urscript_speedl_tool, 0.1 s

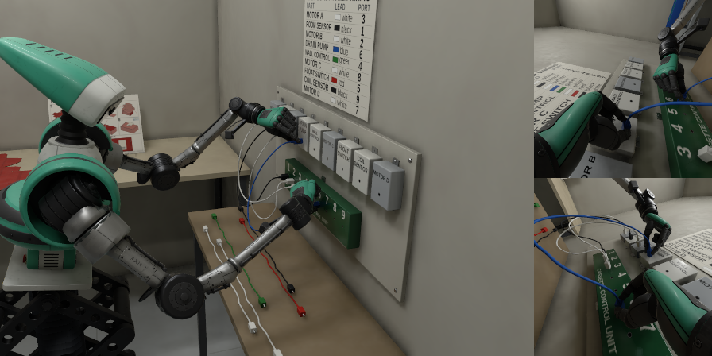R 132 548 1288, 52 59 62, -27 -58 77, 3, tips 15 34 124, 16 59 125, 7 46 62, -10 43 55, -22 42 51. L 88 398 1428, 80 58 -14, -22 50 84, 2, tips 13 -35 124, 16 -58 126, 7 -45 62, -10 -43 56, -22 -42 51. Base. Camera 1522, 0 34 94, 100 -1 0

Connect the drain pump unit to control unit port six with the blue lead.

speedl(in_tool([0.004, 0.000, 0.013, 0.00, 0.00, 0.00]), a=5) # right
rq_move(255) # right
set_thumb([-0.011, -0.061, 0.020]) # right
set_index([-0.017, 0.069, 0.030]) # right
set_middle([0.000, 0.000, 0.000]) # right
set_ring([0.000, 0.000, 0.000]) # right
set_little([0.000, 0.000, 0.000]) # right
speedl(in_tool([-0.002, 0.000, 0.006, 0.00, 0.00, 0.00]), a=5) # left
rq_move(255) # left
set_thumb([-0.020, 0.129, 0.050]) # left
set_index([-0.025, -0.140, 0.071]) # left
set_middle([0.000, 0.000, 0.000]) # left
set_ring([0.000, 0.000, 0.000]) # left
set_little([0.000, 0.000, 0.000]) # left
set_base([0.000, 0.000, 0.00])
